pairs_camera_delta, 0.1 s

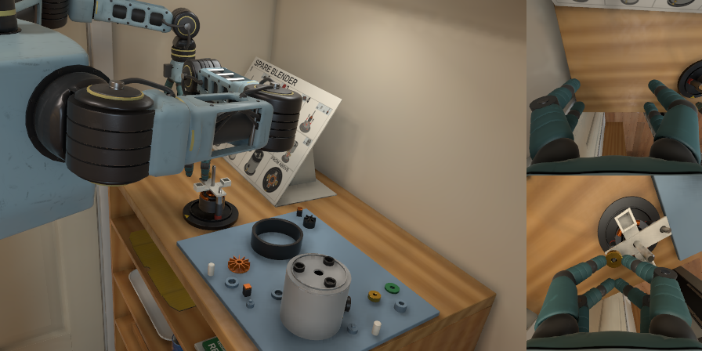R -149 -10 1082, -10 90 43, 2 44 -90, 17, tips 18 -17 130, 19 16 130, -19 7 128, -19 -6 128. L -213 -169 1245, -10 90 43, 52 42 -75, 91, tips 18 53 131, 19 -54 131, -19 -53 131, -19 53 131. Base. Camera 577, 10 -89 -44

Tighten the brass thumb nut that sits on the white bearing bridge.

R: position x=+2 y=-4 z=+8 rotation rx=-3.2 ry=+26.3 rz=+12.9 grip=-15 thumb thumb_x=+0 thumb_y=+9 thumb_z=-3 index index_x=+0 index_y=-15 index_z=-6 middle middle_x=+0 middle_y=-8 middle_z=-3 ring ring_x=+0 ring_y=+8 ring_z=-3 | L: position x=+0 y=+0 z=+0 grip=+1 index index_x=+0 index_y=+0 index_z=+0 middle middle_x=+0 middle_y=+0 middle_z=+0 ring ring_x=+0 ring_y=+0 ring_z=+0 | base forward=+0 left=+0 turn_left=+0.0
